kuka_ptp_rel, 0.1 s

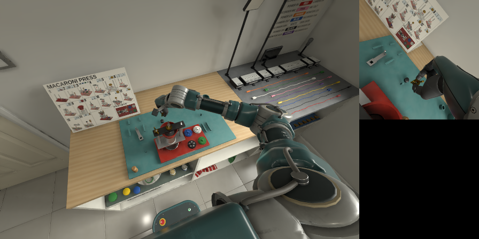R joints 45 44 -62 103 38 -58 35, 562 -105 179, 1 1 -100, 93 36 1, 4, tips 15 34 124, 15 61 126, 7 45 63, -10 43 56, -22 42 51. Torso joints 852. Base. Camera 121 -30 762, 53 -20 -83, -36 -93 0

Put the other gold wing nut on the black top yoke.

PTP_REL {A1 0.01, A2 2.59, A3 0.22, A4 4.69, A5 -0.52, A6 -2.64, A7 4.15}
GRIP(0.0)
